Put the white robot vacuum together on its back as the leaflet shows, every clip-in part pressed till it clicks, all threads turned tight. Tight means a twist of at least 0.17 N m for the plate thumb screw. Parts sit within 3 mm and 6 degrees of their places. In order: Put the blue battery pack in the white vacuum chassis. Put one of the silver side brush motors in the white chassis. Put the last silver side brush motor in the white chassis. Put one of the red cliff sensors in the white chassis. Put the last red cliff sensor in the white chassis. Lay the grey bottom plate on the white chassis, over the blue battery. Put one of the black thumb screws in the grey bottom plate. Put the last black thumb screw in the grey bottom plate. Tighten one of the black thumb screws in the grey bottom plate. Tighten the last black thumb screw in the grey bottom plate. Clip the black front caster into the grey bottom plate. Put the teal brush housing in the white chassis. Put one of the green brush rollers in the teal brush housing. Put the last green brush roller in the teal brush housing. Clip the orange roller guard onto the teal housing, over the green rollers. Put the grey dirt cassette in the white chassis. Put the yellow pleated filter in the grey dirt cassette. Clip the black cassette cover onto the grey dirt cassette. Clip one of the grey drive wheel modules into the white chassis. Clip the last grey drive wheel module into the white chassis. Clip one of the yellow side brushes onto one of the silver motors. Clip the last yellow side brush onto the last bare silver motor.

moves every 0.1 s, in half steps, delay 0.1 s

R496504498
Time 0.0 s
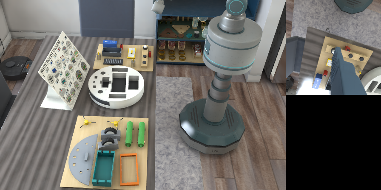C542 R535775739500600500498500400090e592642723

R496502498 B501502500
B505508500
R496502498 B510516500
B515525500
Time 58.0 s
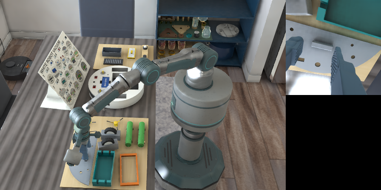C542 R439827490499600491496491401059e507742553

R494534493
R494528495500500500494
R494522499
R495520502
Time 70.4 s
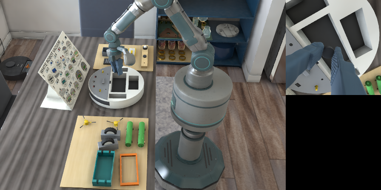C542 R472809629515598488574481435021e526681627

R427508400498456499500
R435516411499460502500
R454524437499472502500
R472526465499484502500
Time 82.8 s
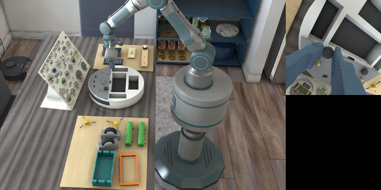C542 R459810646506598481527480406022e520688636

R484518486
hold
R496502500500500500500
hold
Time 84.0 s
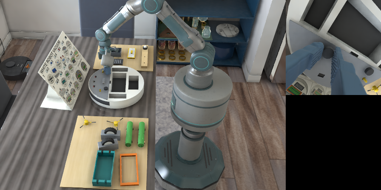C542 R455818642506598481529480406022e515693635

hold
hold
R494504499500526500500
R492504498500556500500
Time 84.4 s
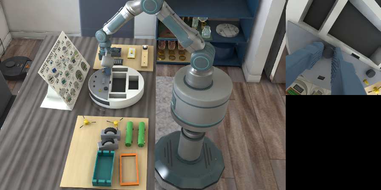C542 R455819642506598480529480406022e514694636

R487504499500588500500
R487504500500606500500
R486504502500614500500
R488504503501614498500
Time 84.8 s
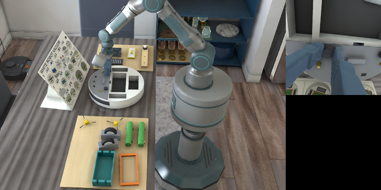C542 R453819642493598480467479408021e518690636

R489504506501616498500
R490504507500616500500
R493504506500608500500
R495504506498600499500
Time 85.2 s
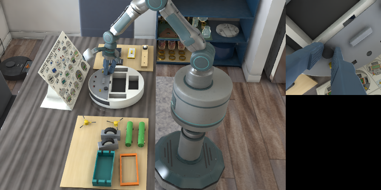C542 R451819644482598490415479452021e520687633

R497504505499596497500
R499504506499596497500
R499504506501594498500
R502504505500592500500
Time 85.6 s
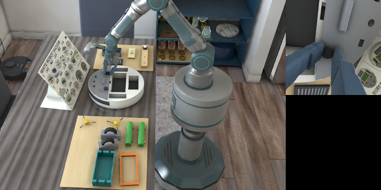C542 R451819646480598505405479525022e521686629

R502504505500592500500
R503504503498588499500
R504504502499578497510
R500504500501554498509
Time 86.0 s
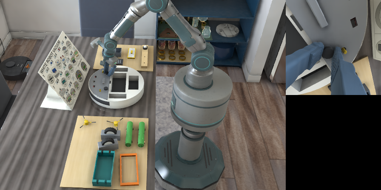C542 R452819647486598515438479576021e519687626

R499504497501526498500
hold
hold
R498502499
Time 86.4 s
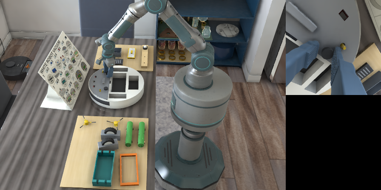C542 R452819648489598518453479586031e518688626

R497500501
R495496502499482497500
R494494499500456500500
R491492496500430500500
R491490491500414500500
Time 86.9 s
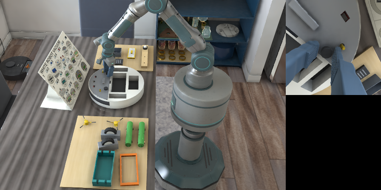C542 R452818648486598515437480575031e520686627

R490490489500406500500
R492496488500404500500
R492502488500402500500
R493502486497400501500
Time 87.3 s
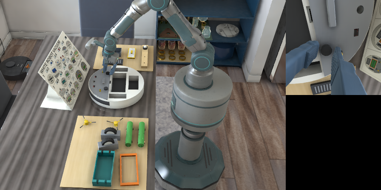C542 R451816646480598505404480521031e522685629

R498502486497400501500
R502502486498396499500
R504504486500390500500
R506504487498384499500
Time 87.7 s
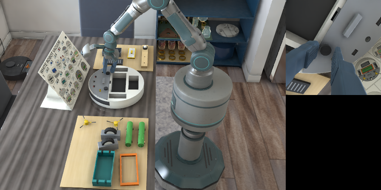C542 R451816643482598491414480454031e521686633

R508506488498382499500
R509508491498382499500
R511516494498384499500
R512518499498394499496
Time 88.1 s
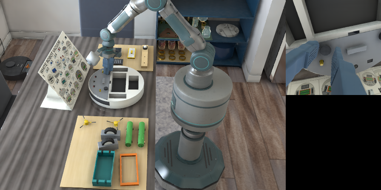C542 R453816641495598480475480405031e517690635

R510522502500410500500
R505516503500438500500
R499510502
R497504501501494498485
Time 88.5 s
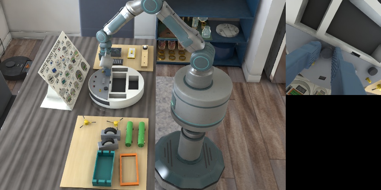C542 R455819641505598480526480406026e514693635

hold
R498504499500500500500
hold
hold
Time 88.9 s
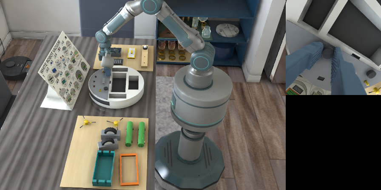C542 R455819642506598480529480407022e514694636

hold
R495504497500528500500
R492502498500556500500
R487504499500586500500
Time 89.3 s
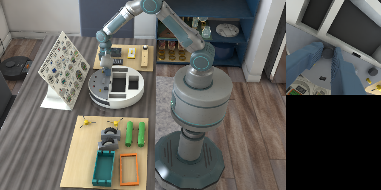C542 R455819642503598480518479404022e514694636

R486504502501604498500
R485504504500616500500
R487504505500618500500
R488504508500618500500
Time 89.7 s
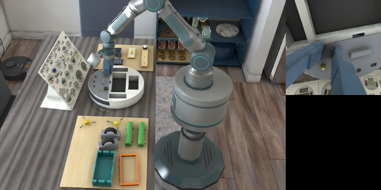C542 R452819643487598483441479422022e518689635

R491504509501616498500
R493504510501608498500
R496504509500600500500
R498504510500596500500
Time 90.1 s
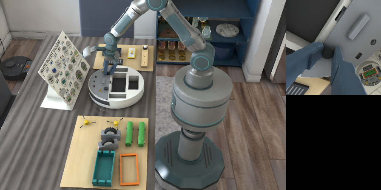C542 R451819644480598495405479476022e520687633

R498504508500592500500
R501504507500590500500
R501504507498590499500
R504504506499592497500
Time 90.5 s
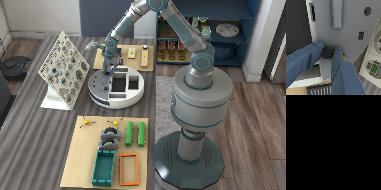C542 R451819646480598508410479538022e520686629

R504504506501588498500
R505504504501580498500
R504504502500558500510
R500504500500530500508
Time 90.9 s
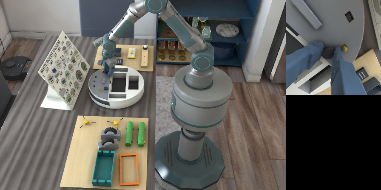C542 R453820648489598517449479584022e518688626

hold
hold
R498506499
R496504500
R494500499501486498500
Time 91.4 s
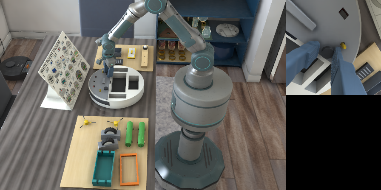C542 R453819648489598517453480586029e518688626

R490494498500460500500
R489488495500432500500
R490486493500414500500
R490488489500406500500
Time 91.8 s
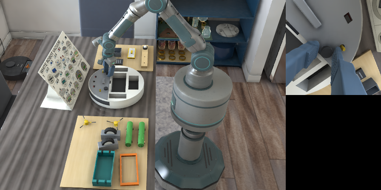C542 R452818648486598514433480572030e520686627

R492494490500404500500
R494500489500404500500
R495504487497404501500
R498504486497402501500
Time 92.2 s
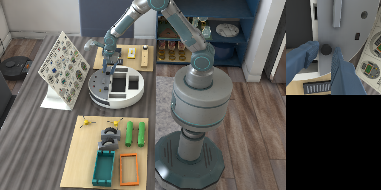C542 R451816646480598504403480516030e522685629

R500502487497398501500
R502502486500390500500
R504504486500386500500
R508506488498382499500
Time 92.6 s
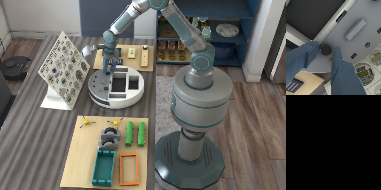C542 R451816643484598488422480440030e521687633

R510508492498382499500
R511514494498382499500
R511518496498390499497
R509520500500408500500
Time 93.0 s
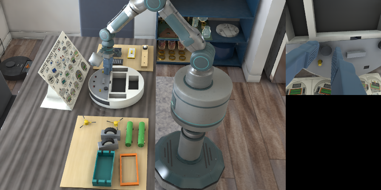C542 R453817641496598480481480404030e518690635

R506516501500434500500
R504510502501464498500
R499506502501488498485
hold
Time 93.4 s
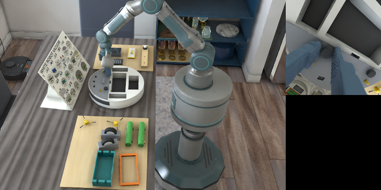C542 R455819642505598481529480406027e514693635

R496506498
hold
hold
hold
R495504497500528500500
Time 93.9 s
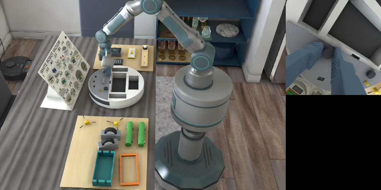C542 R455819642506598480529479407022e514694636

R492504498500556500500
R487504499500586500500
R487504500501604498500
R486504502500616500500
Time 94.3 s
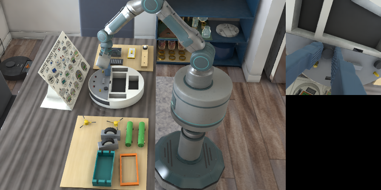C542 R454819642497598479488479403022e517691636

R487504505500616500500
R489504506500616500500
R490504507500614500500
R492504507501608498500
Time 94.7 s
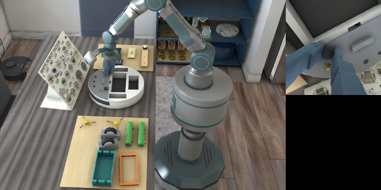C542 R452819643484598486427479435022e519688634

R494504508499602497500
R497504507500596500500
R498504508500592500500
R499504506500590500500
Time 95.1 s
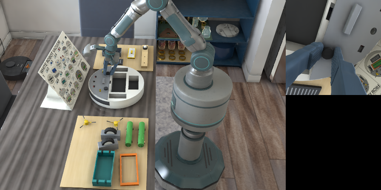C542 R451819645479598499402479500022e520686631

R501504507500592500500
R502504505500592500500
R502504505500588500500
R503504503500580500500
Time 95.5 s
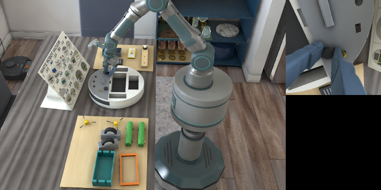C542 R452819647484598513426479564022e519687627

R501504503500558500510
R500504500500528500508
hold
hold
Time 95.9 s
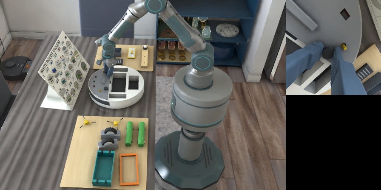C542 R452819648489598518452479585027e518688626

R497508497
hold
R496506498501500498500
R496504500
R495500502500486500500
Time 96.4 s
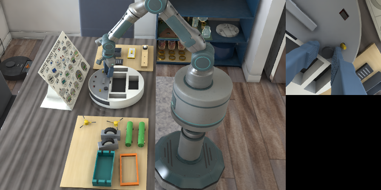C542 R452819648489598518452479585030e518688626

R492496498500460500500
R491490496500432500500
R489488490500414500500
R489488490500406500500
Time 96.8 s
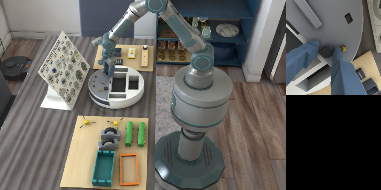C542 R451818647485598513427480566030e520686627

R492494490500406500500
R494500489498406499500
R495502487497404501500
R498502486497402501500
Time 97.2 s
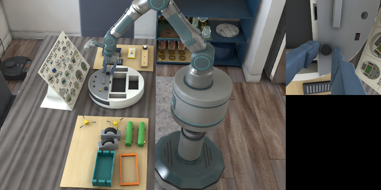C542 R450816645480598502402480507030e522685630

R500504485499398502500
R502504486500390500500
R506504487498386499500
R508504488498384499500
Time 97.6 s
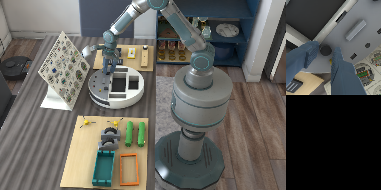C542 R451816643484598488423480440030e521687633

R509508491498382499500
R511514494498382499500
R512518499498390499496
R511520501500408500500
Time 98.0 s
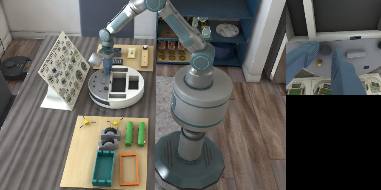C542 R453817641496598480481480404030e517690635

R506516501500432500500
R502514501501464498500
R497510503501490498486
R496510500
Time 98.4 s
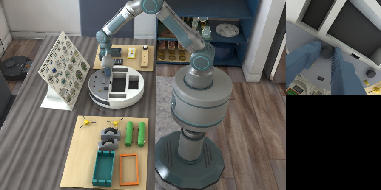C542 R455819642506598481529480407026e514694635

hold
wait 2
R496508498500500500500
hold
hold
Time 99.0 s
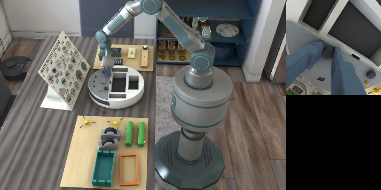C542 R455820642506598481530480407022e514694636

R495506497500528500500
R492504498500556500500
R487504499500586500500
R487504500500604500500
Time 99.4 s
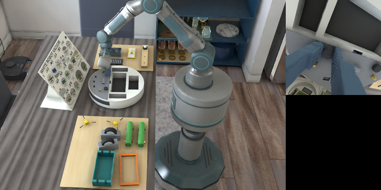C542 R454820642501598480506480402022e515693636

R486504502500616500500
R487504505501616498500
R489504506499616497500
R490504508500614500500
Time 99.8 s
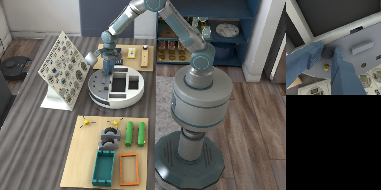C542 R452820643485598486428480434022e519689634

R492504507500608500500
R494504508500602500500
R497504507500598500500
R498504508500594500500
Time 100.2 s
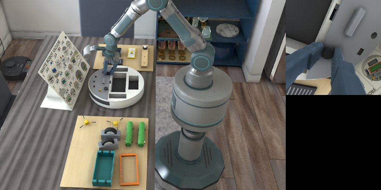C542 R451820645479598499402479500022e520687631

R500504509500592500500
R501504507500592500500
R502504505501594498500
R502504505500588500500
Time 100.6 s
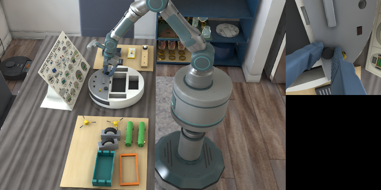C542 R451820647482598510417479552022e520687629

R503504503500578500510
R501504503500554500508
R498504499500526500500
hold
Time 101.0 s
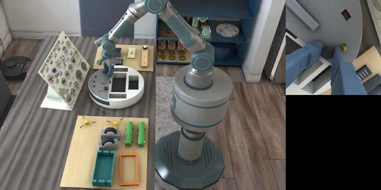C542 R452819648489598517450479584029e518688626

hold
R498508499501500498500
R497506503
R495502502503484499500
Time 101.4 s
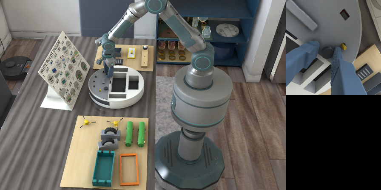C542 R452819648489598517451480585030e518688626

R492496498502458501500
R491490496500430500500
R491486491500414500500
R490488489499406502500
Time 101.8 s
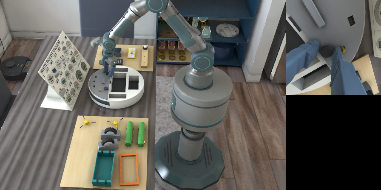C542 R451818647485598513426480564031e519687627

R491494487499404502500
R492500488500402500500
R495504487500402500500
R498504486498400499500
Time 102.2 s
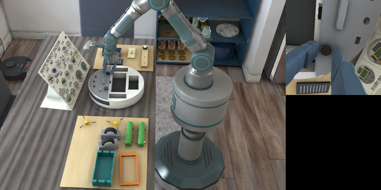C542 R450816645480598500402480495031e522685630

R502504486497396501500
R502502486497390501500
R506502487498386499500
R508504488498384499500
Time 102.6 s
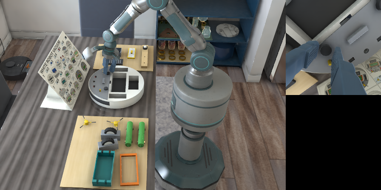C542 R452816642486598486432480430031e520687634

R510510492498384499500
R511516496498384499500
R512518499500392500496
R509520500500410500500
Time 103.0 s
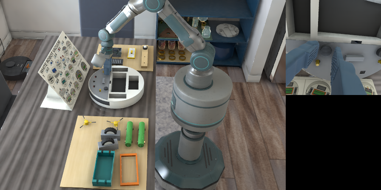C542 R454818641500598480503480402031e516692635

R505516503500440500500
R501514503499472497500
R497512501499492497486
hold
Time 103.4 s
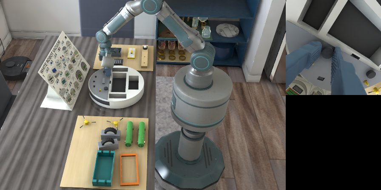C542 R455820642506598480530479407023e514694636

hold
hold
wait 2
R495506497500528500500
R492504498500556500500
